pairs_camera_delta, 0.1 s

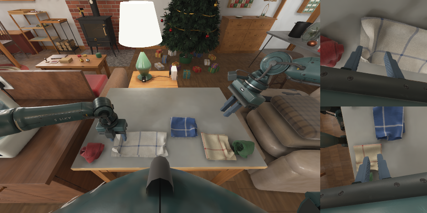R 264 20 473, -34 69 64, -9 -70 70, 18. L -198 152 559, 1 71 71, 100 -2 0, 50. Base. Head 0 45. Camera 1319, 0 -71 -71

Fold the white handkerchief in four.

R: position x=+0 y=+0 z=+0 | L: position x=-8 y=+4 z=+4 rotation rx=+0.0 ry=-0.1 rz=+0.0 | base forward=+0 left=+0 turn_left=+0.0
